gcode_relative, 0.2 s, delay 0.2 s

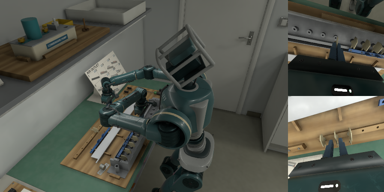R 585 -150 895, 0 0 -100, 1 100 0, 18. L 314 -95 913, 0 1 -100, 1 100 1, 2. Base. Camera -109 844 1828, 32 -75 -58, -93 -37 -3

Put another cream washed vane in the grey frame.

T2 G91 G1 X-0.4 Y-0.1 Z-1.0 A0.0 B0.0 C0.0 S0.0
